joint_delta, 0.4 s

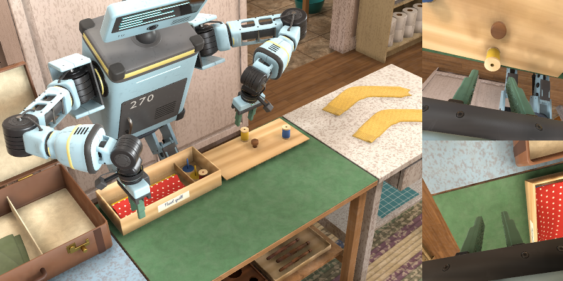R joints 129 52 -101 97 -82 88 -46, 525 -304 982, 1 0 -100, -100 0 -1, 30. L joints 130 66 -116 140 99 -82 70, 272 268 907, -28 0 -96, -1 -100 0, 49. Torso joints 418. Base. Camera 1589 -725 2047, -68 43 -60, 57 82 -5

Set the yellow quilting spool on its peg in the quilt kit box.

R500500500500500500500500 L485500493498480509500500
